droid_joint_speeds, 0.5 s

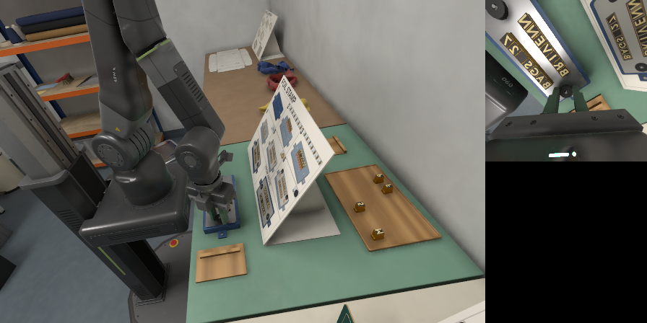R joints 22 31 128 0 20 -81, 277 -157 39, 0 0 -100, 86 -52 0, 25. Torso joints 444. Base. Camera 370 -568 541, -1 78 -62, 98 -10 -14

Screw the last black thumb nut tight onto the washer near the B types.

[0.00, 0.00, 0.00, -0.01, 0.00, 2.15, 1.00, 0.000, 0.000, 0.000, 0.000]
